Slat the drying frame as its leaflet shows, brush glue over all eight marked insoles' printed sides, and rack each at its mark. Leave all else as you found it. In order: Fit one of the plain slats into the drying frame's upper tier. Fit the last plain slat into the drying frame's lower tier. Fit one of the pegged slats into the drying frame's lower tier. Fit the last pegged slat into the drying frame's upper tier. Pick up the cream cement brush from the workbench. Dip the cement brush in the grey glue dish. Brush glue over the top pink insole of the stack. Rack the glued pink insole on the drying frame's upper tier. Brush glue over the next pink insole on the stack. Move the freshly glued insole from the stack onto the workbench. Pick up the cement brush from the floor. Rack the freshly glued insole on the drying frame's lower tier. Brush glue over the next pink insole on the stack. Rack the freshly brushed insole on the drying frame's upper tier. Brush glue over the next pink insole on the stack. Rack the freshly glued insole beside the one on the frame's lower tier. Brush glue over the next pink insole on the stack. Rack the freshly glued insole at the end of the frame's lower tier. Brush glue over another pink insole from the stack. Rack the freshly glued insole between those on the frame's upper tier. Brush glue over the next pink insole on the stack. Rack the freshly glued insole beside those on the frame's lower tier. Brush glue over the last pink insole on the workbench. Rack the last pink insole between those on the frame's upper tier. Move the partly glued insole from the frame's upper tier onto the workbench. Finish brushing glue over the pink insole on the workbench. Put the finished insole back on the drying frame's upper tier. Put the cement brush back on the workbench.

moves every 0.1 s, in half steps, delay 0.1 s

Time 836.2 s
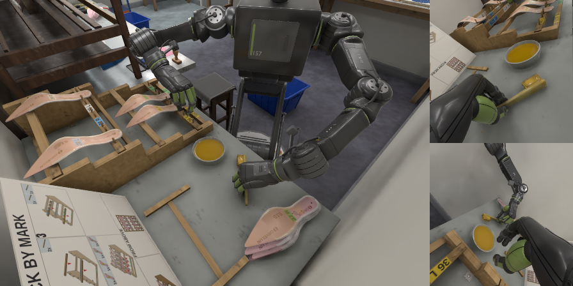C548 R474610386505598478581483444024t512528624i521567625m504567626r490540566l478539560e426593473 L522642336493598516599509489003t515460624i520442628m505441625r488442622l472435610e606590371

hold
hold
hold
hold
hold
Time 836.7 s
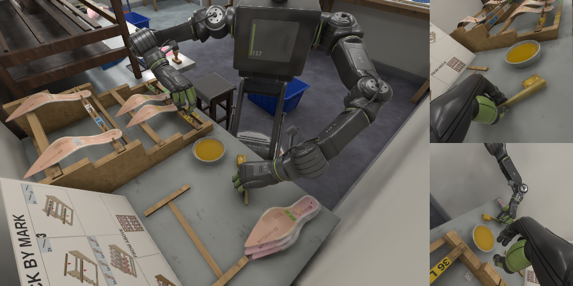C548 R474610386505598478581483444024t512528624i521567625m504567626r490540566l478539560e426593473 L522642336493598516599509489003t515460624i520442628m505441625r488442622l472435610e606590371

hold
hold
hold
hold
hold
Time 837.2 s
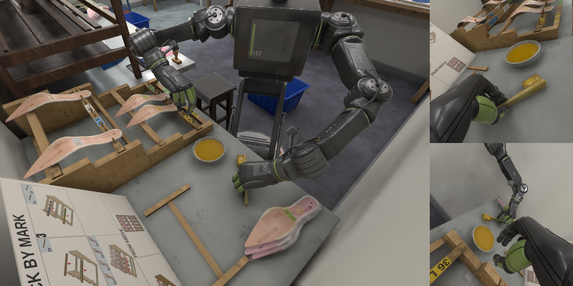C548 R474610386505598478581483444024t512528624i521567625m504567626r490540566l478539560e426593473 L522642336493598516599509489003t515460624i520442628m505441625r488442622l472435610e606590371

hold
hold
hold
hold
hold
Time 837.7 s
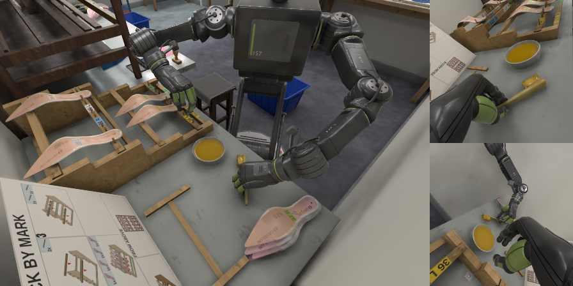C548 R474610386505598478581483444024t512528624i521567625m504567626r490540566l478539560e426593473 L522642336493598516599509489003t515460624i520442628m505441625r488442622l472435610e606590371

hold
hold
hold
hold
hold
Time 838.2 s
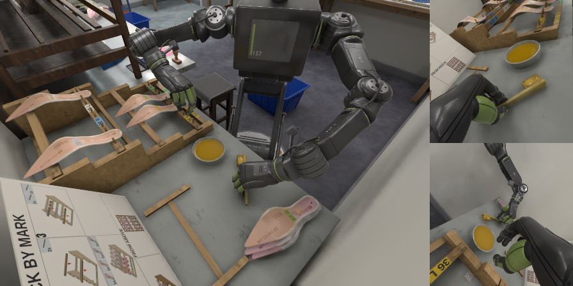C548 R474610386505598478581483444024t512528624i521567625m504567626r490540566l478539560e426593473 L522642336493598516599509489003t515460624i520442628m505441625r488442622l472435610e606590371

hold
hold
hold
hold
hold
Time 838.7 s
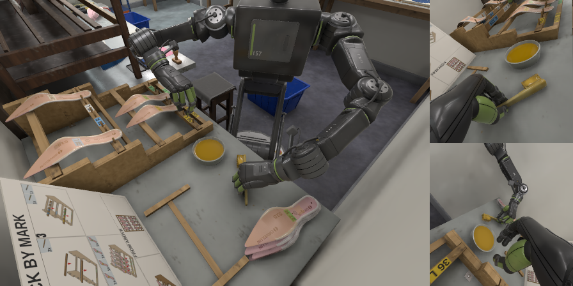C548 R474610386505598478581483444024t512528624i521567625m504567626r490540566l478539560e426593473 L522642336493598516599509489003t515460624i520442628m505441625r488442622l472435610e606590371

hold
hold
hold
hold
hold
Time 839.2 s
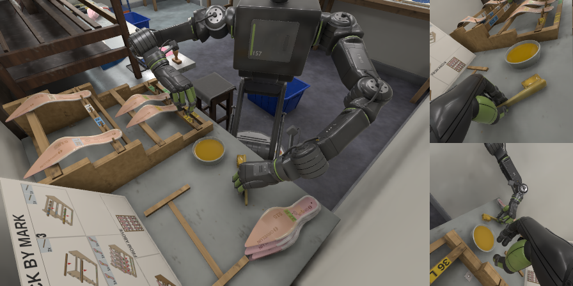C548 R474610386505598478581483444024t512528624i521567625m504567626r490540566l478539560e426593473 L522642336493598516599509489003t515460624i520442628m505441625r488442622l472435610e606590371

hold
hold
hold
hold
hold
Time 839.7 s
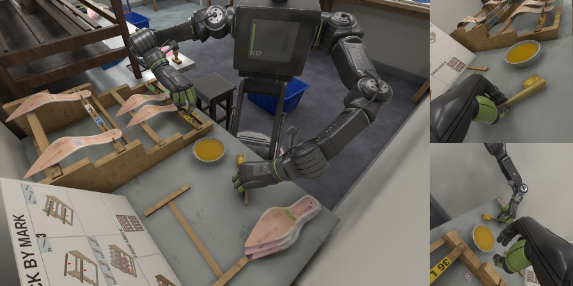C548 R474610386505598478581483444024t512528624i521567625m504567626r490540566l478539560e426593473 L522642336493598516599509489003t515460624i520442628m505441625r488442622l472435610e606590371

hold
hold
hold
hold
hold
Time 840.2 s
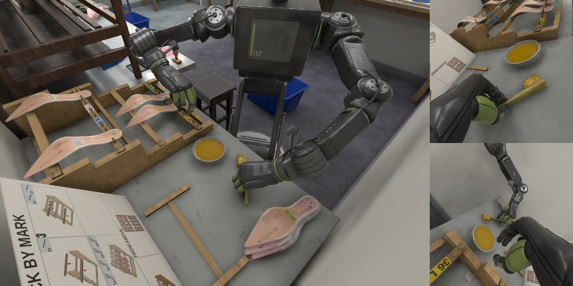C548 R474610386505598478581483444024t512528624i521567625m504567626r490540566l478539560e426593473 L522642336493598516599509489003t515460624i520442628m505441625r488442622l472435610e606590371

hold
hold
hold
hold
hold
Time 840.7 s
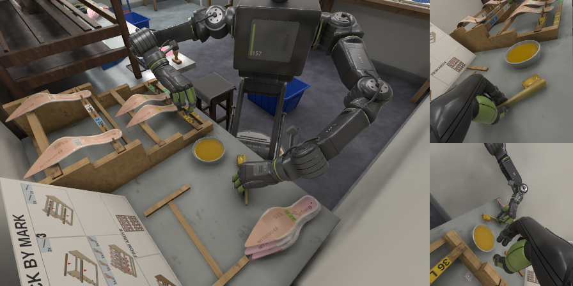C548 R474610386505598478581483444024t512528624i521567625m504567626r490540566l478539560e426593473 L522642336493598516599509489003t515460624i520442628m505441625r488442622l472435610e606590371

hold
hold
hold
hold
hold
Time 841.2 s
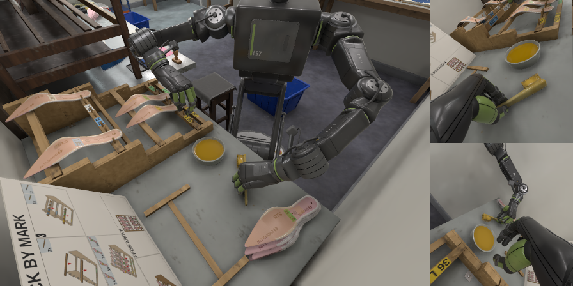C548 R474610386505598478581483444024t512528624i521567625m504567626r490540566l478539560e426593473 L522642336493598516599509489003t515460624i520442628m505441625r488442622l472435610e606590371

hold
hold
Re496484505
Re492466512
Re494464510
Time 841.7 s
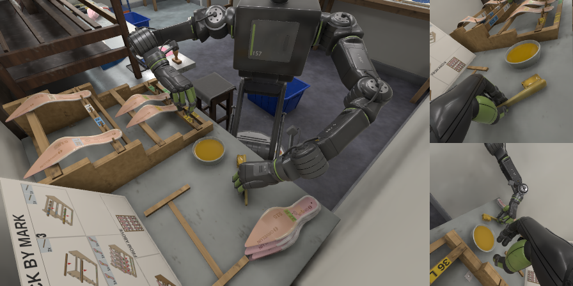C548 R474610386505598479581483444024t512528624i521567625m504567626r490540566l478539560e425589474 L522642336493598516599509489003t515460624i520442628m505441625r488442622l472435610e606590371

Re495468509
Re496468505
Re496472507
Re498476506
Re498478506
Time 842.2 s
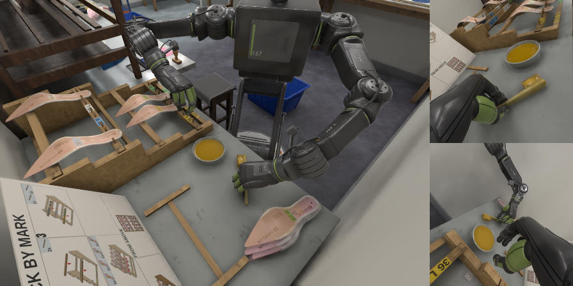C548 R474610386505598479581483444024t512528624i521567625m504567626r490540566l478539560e424581476 L522642336493598516599509489003t515460624i520442628m505441625r488442622l472435610e606590371

Re499480502
Re497480503
hold
Re497486500
hold
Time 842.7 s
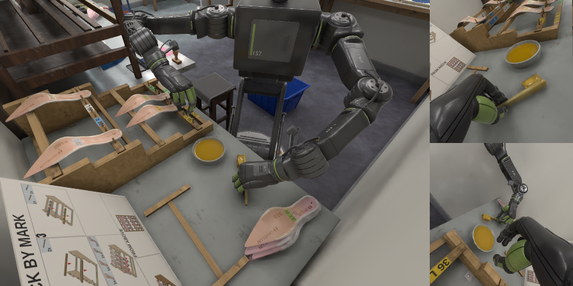C548 R474610386506598479581483444024t512528624i521567625m504567626r490540566l478539560e424576477 L522642336493598516599509489003t515460624i520442628m505441625r488442622l472435610e606590371

R503496500
hold
hold
hold
hold
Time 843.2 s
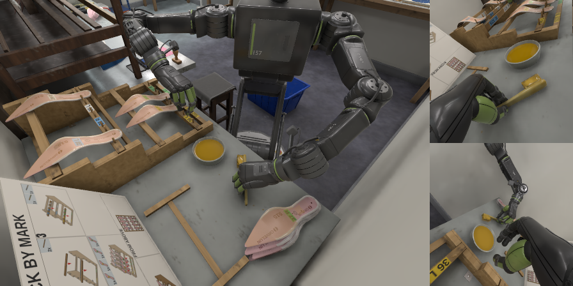C548 R474610386506597478581483444024t512528624i521567625m504567626r490540566l478539560e424576477 L522642336493598516599509489003t515460624i520442628m505441625r488442622l472435610e606590371

R514516483497500503500t503491500i503507500m503507499e497498482 L503486500
R530536468495500506500e500502463 L503468500
R562536469488498511500e501506456 L503444500
R591528481480498514500 L503424500494500498500
R607518490476496516500 L507424498485502490500
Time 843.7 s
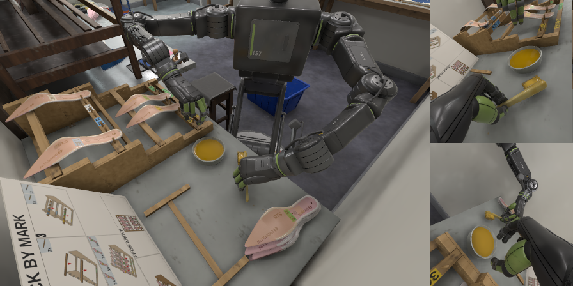C548 R486618379499595470583484447040t515519624i523574625m507574625r490540566l478539560e424576468 L522631335494599514599508489003t515460624i520442628m505441625r488442622l472435610e607584370

R610514495474496515500 L511438496476504482500
R610516498474494515500 L512454492470504479500
R610514495473494516500 L512464489470504479500
R609514494473496516500 L514470491470504479500
R610512493474496515500 L512472492470506479500
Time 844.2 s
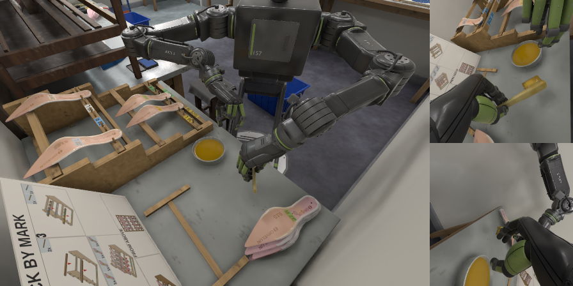C548 R514622377488584448588485455040t515519624i524574625m507574625r490540566l478539560e431584445 L525619332513599489598486486003t515460624i520442628m505441625r488442622l472435610e607570370

R609512494474496515500e569550390 L514472491470504479500
R609512491473496516500e583548392 L514472491470504479500
R606514481471496515500e595548403 L514474491470504479500
R599514469473496513500 L515476489472504478500
R590512451474496515500 L517478486472504478500
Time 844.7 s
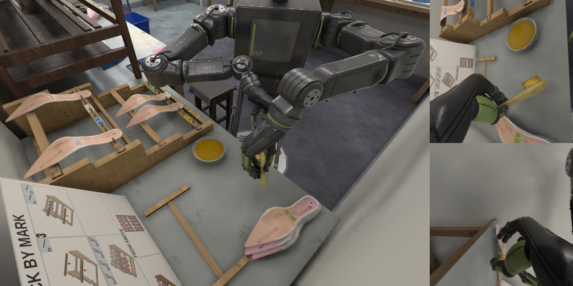C548 R543625371480567428591486462040t515519624i524574625m507574625r490540566l478539560e455597418 L530612327531587461592463490003t515460624i520442628m505441625r488442622l472435610e605559371

R578510435475496513500 L517482486470504479500
R566510422477498512500 L517486483470504479500
R557510414478498510500e563504467 L519488482470504479500
R554510411479496508500e559500472 L520490480470504479500
R554508411479496508500e564502476 L523492480470504479500
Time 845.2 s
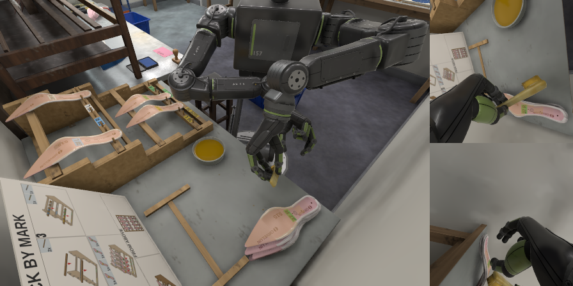C548 R562628349476548416593488466040t515519624i524574625m507574625r490540566l478539560e476601407 L535608321544565438583444500003t515460623i520442628m505441625r488442622l472435610e604552373

R551508412478498510500e565506480 L524494479470504479500
R551510412478498510500e571506482 L524496476470504479500
R547516413481498507500e570522492 L525498474470504479500
R537522421483498507500e564536503 L526500473470504479500e498506499
R516532442490498505500e543532508 L526502473472504478500e502520494
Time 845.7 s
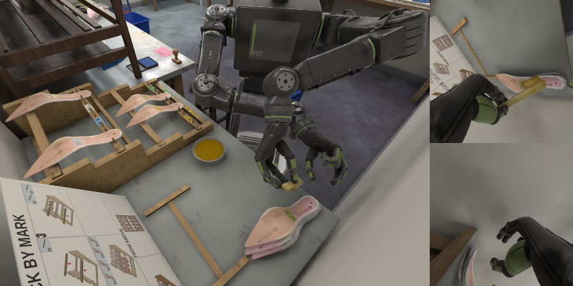C548 R576631326473530408595490469040t515519624i524574625m507574625r490540566l478539560e495605403 L542606313551536422571431515003t515460623i520442628m505441625r488442622l472435610e603550374

R499534465 L525506474473504479500e501522493
R492522482 L520518480481504486500e502528491
L512532489490502494500e506538490
L505520497494500498500e504528493
L502504501498500499500
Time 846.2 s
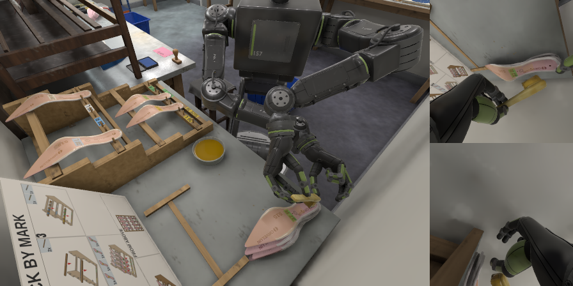C548 R576636321474528408595490470040t515519624i524574625m507574625r490540566l478539560e498608404 L547610308552518417563426524003t515460623i520441628m505441625r488442622l472435610e604557372

hold
hold
L499498502
hold
R496498502
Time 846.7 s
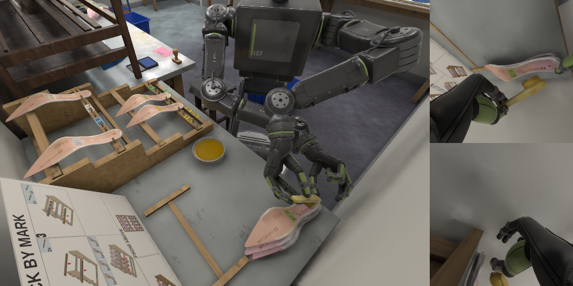C548 R576636321474528408595490470040t515519624i524574625m507574625r490540566l478539560e498608404 L547610307552518417563426524003t515460623i520441628m505441625r488442622l472435610e604557372

R496496502
R496496502
hold
hold
hold
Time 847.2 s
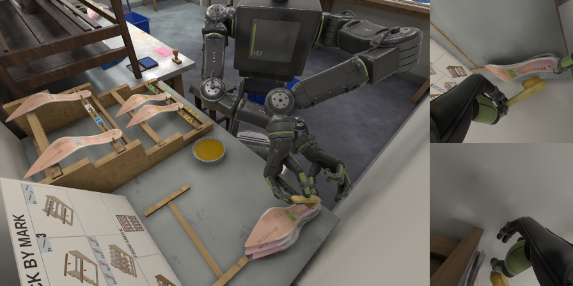C548 R575636321474528408595490470040t515519624i524574625m507574625r490540566l478539560e498608404 L547610307552518417563426524003t515460623i520441628m505441625r488442622l472435610e604557372

hold
hold
hold
R499506502
R499516502
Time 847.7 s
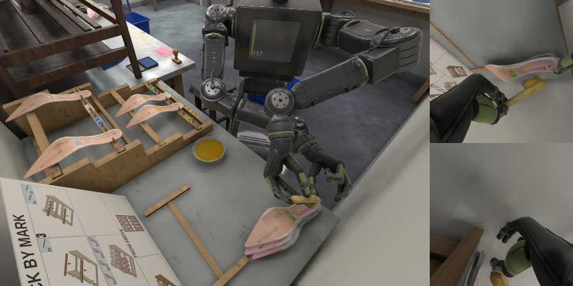C548 R575637320474528408595490470040t515519624i524574625m507574625r490540566l478539560e498608405 L547610308552518417563426524003t515460623i520441628m505441625r488442622l472435610e604557372

R497520503
R497516503e505520510
R499508502
hold
R499500502t503500501
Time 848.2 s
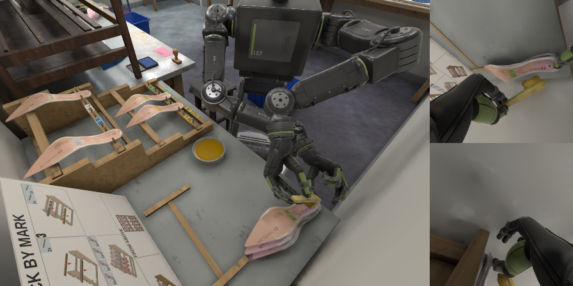C548 R575641321474528408595491470040t513519624i524574625m507574625r490540566l478539560e499612406 L547610308552518417563426524003t515460623i520441628m505441625r488442622l472435610e604557372

hold
Rt504500501
hold
R497502500t505499500
hold
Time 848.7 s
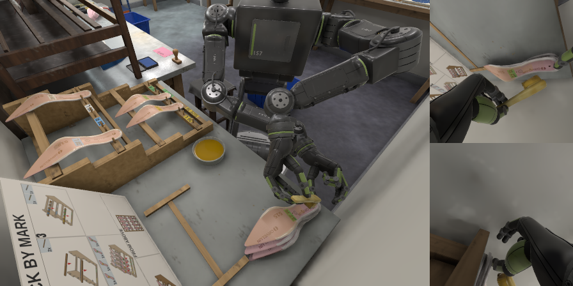C548 R575641321474528408595491470040t513520624i524574625m507574625r490540566l478539560e499612406 L547610308552518417563426524003t515460623i520441628m505441625r488442622l472435610e604557372

Rt506499500
hold
Rt507499500
hold
Rt508499501
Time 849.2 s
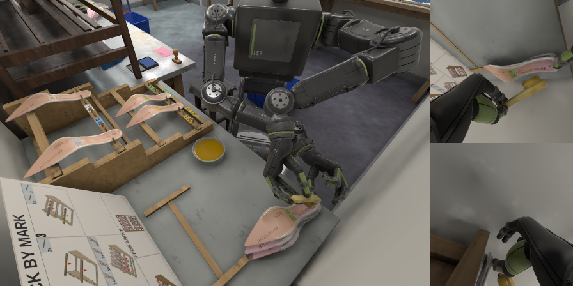C548 R575641321474528408595491470040t513519624i524574625m507574625r490540566l478539560e499612406 L547610308552518417563426524003t515460623i520441628m505441625r488442622l472435610e604557372

L502500501
Rt508500501 L511514502506508505500
Rt509500500 L517530502511514509500
L507532498508512507500
Rt509499500 L485526492
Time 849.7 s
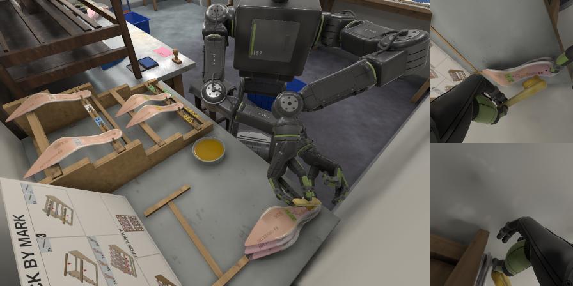C548 R575640321474528408595491470040t514519624i524574625m507574625r490540566l478539560e499612406 L549616307545524414568428515003t515460623i520441628m505441625r488442622l472435610e610560371

R496504502 L459508480
L440490469t498498500m499501500r500502499
Rt510500500 L434478466t499497500m498503499r500505497
L446474471t499496500m498504499r500507496
Rt510499501 L491488498t501491498r501508496
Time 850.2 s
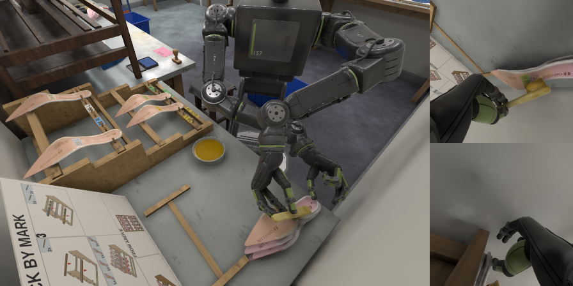C548 R575640321474527407595491470039t514520624i524574625m507574625r490540566l478539560e499612406 L536614299546524414567428515005t513463625i520445627m503442625r487442621l472435610e595564372

L537508524t502486496i500505499m501501500r501508497e544488496
Rt510498501 L563516537t503481494m502500500e566484494
Rt511498500 L559516533
Rt511499500 L510506506
L459494477t500496498m500499500r500498501
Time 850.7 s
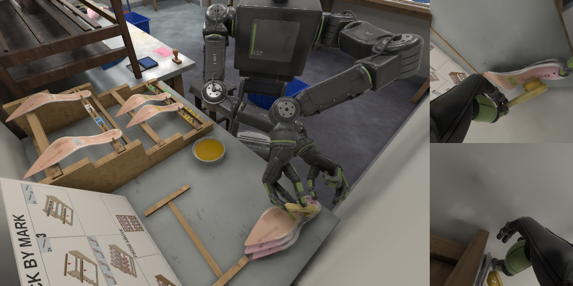C548 R575640321474527407595491470041t514519625i524574625m507574625r490540566l478539560e499612406 L546617305545524414568428515003t514461625i521444627m504442625r487444621l472435610e606561371

L434484466t500494496m499499500r501497502
L441476470m499499500r501498502
Rt511499500 L487488497t502490495
L540508524t503486494r501503499
Rt511498500 L566516537t504483494r500506497
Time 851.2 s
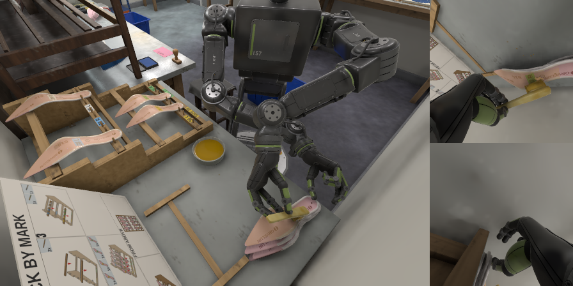C548 R575640321474527407595491470039t515520624i524574625m507574625r490540566l478539560e499612406 L539615302545524414567428515004t514461623i521444627m503441626r488440623l472435610e599563371

L565514538e566486497
L546496527e547482501
Rt512499500 L523484520498496499500t500498501m501502499r499502499e521484503
L495490527491486495500t500497502m501503499r499502499
L477502536484480488500e442516500
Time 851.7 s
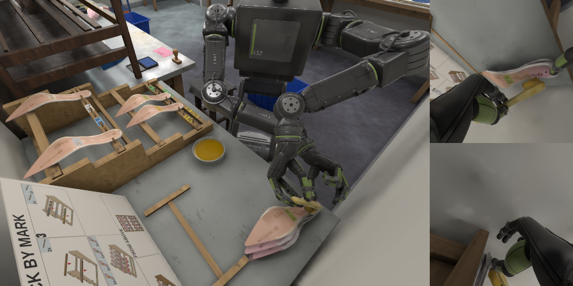C548 R575640321474527407595491470041t515519624i524574625m507574625r490540566l478539560e499612406 L549615309549521415566428520004t514462625i521443627m504442625r487443621l472435610e608559371

L472514523487486491500t500492499m500501500r500501499e450540496
L474518499494494498500t501488496m500499500r501500500e474548496
L464508477t500493497m499499501r501499500e463540500
L447490467e447524506
L435476465
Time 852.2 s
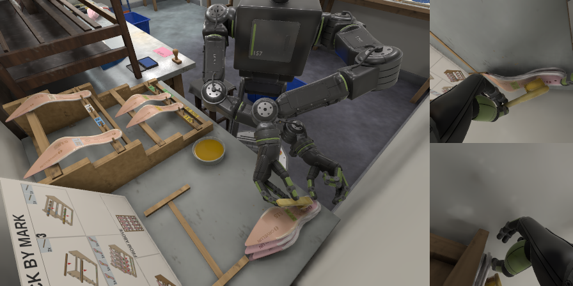C548 R575640321474527407595491470041t515519624i524574625m507574625r490540566l478539560e499612406 L539617308555514418562427529004t514462625i521444627m504441626r487441622l472435610e595569371

L443476471
L490490496
L534506522
L538508520
hold
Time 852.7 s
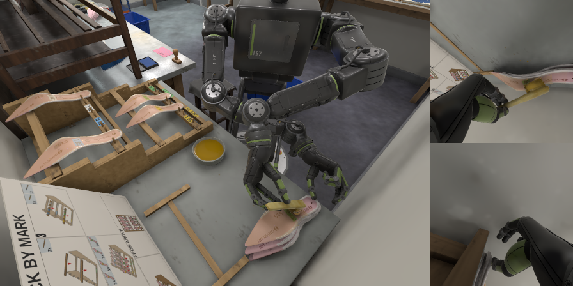C548 R575640321474527407595491470040t515519624i524574625m507574625r490540566l478539560e499612406 L538615307555514418562427529004t514462625i521444627m503441626r487441622l472435610e594569371

hold
Rt512500500
hold
hold
Rt512499501
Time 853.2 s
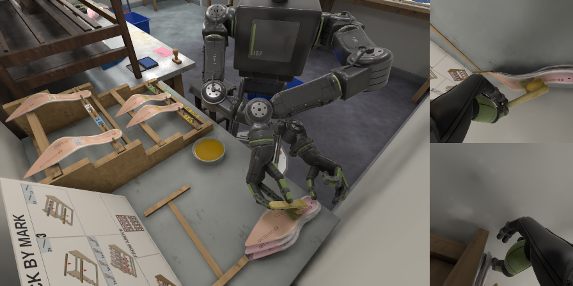C548 R575640321474527407595491470040t515519624i524574625m507574625r490540566l478539560e499612406 L538616307555514418562427529004t514462625i521444627m503441626r487441622l472435610e594569371

L497498500
hold
hold
hold
L528506519
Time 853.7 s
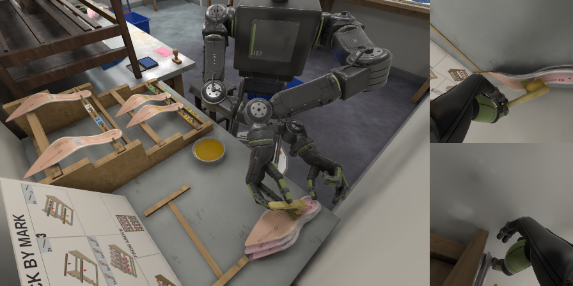C548 R575640321474527407595491470040t515520625i524574625m507574625r490540566l478539560e499612406 L537616307555514418562427529004t514462625i521444627m503441626r487441622l472435610e594569371

L547512531
Rt512498499 L513504506
L462492477
L434482466
L437472469
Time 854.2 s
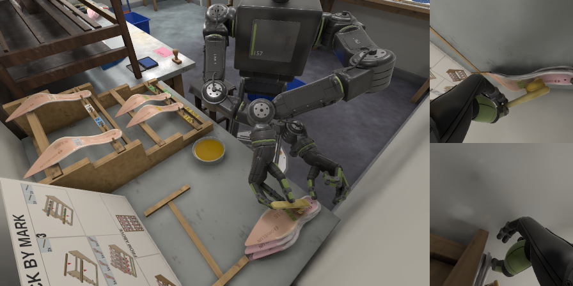C548 R575640321474527407595491470040t515519624i524574625m507574625r490540566l478539560e499612406 L535616306555514418562427529004t513462625i521444627m503441626r487441622l472435610e591570372

L469466486
L502466504
L512470508e510476498
L505472504
L499456502501502498500
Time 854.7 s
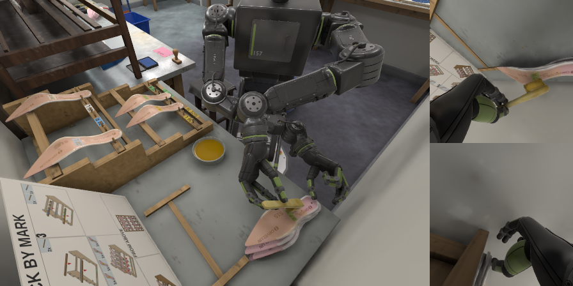C548 R575640321474527407595491470040t515519624i524574625m507574625r490540566l478539560e499612406 L532608304555514418562427529004t513462625i521444627m503441626r487441622l472435610e589566373

Rt511499500 L497438503502506494500
Rt511499501 L493428508506514487500
L489430512511520478500
L488438514514524475500
L488448514514526475500
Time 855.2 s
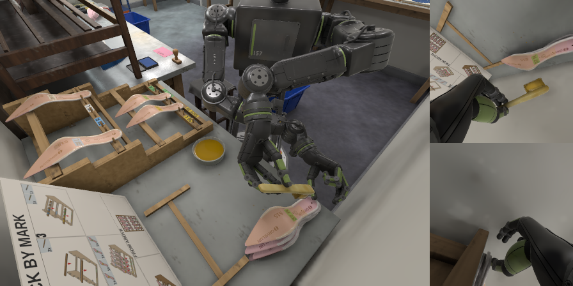C548 R575640321474527407595491470040t515519625i524574625m507574625r490540566l478539560e499612406 L530591306545514412553416514004t513462625i521444627m503441626r487441622l472435610e589556374

L489454512511526475500
Rt510498500 L489454512511524475500
L489454512512524474500
L488454514512526474500
L487454512514526475500
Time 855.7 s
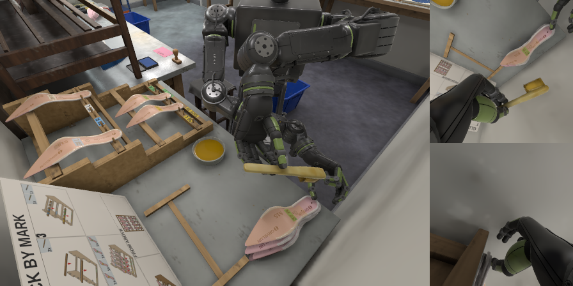C548 R575640321474527407595491470040t515519624i524574625m507574625r490540566l478539560e499612406 L526579309527516405532405493004t513462625i521444627m503441626r487441621l472435610e588549377

L488454511514524475500
Rt509499500 L488454511512524474500
L488454514512526474500
L489454512512526474500e474490515
L488454511511526475500e470492516
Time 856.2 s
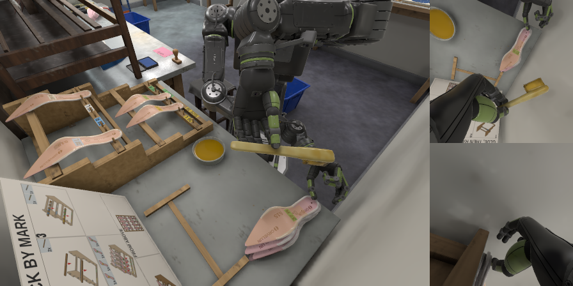C548 R575640321474527407595491470040t515519624i524574625m507574625r490540566l478539560e499612406 L522567312509524403504403476004t513462625i521444627m503441626r487441621l472435610e582544381

L489456509511524475500
L488456511511524475500
L491464508509518481500
L495476506506512487500
L496486505504508493500
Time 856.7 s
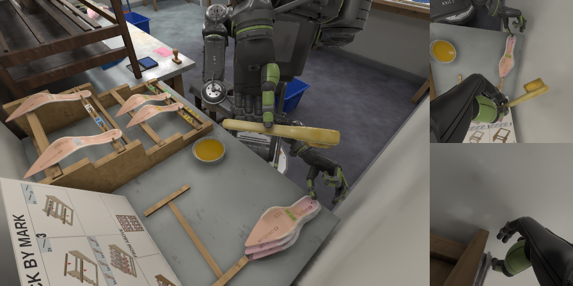C548 R575640321474527407595491470040t515520624i524574625m507574625r490540566l478539560e499612406 L520558314497533406480407468004t513462625i521444627m503441626r487441621l472435610e573541387

L497490503501504496500
L500492503500502497500
hold
hold
Rt509498500
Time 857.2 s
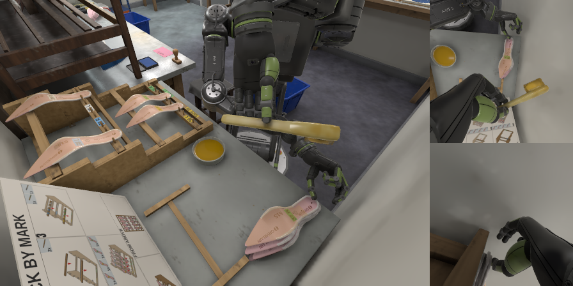C548 R575640321474527407595491470040t515520624i524574625m507574625r490540566l478539560e499612406 L519556314495534406478408468004t513462625i521444627m503441626r487441621l472435610e572540388

hold
hold
Rt508498501
hold
hold
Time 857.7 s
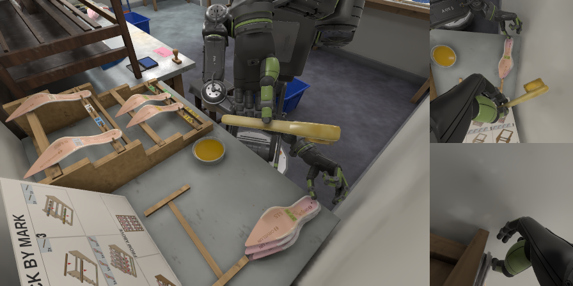C548 R575640321474527407595491470040t514519624i524574625m507574625r490540566l478539560e499612406 L519556314496534406478408468004t513462625i521444627m503441626r487441621l472435610e572540388

hold
hold
hold
Lt501494497i501494501m501500499r500502500
Lt502491495r500503500
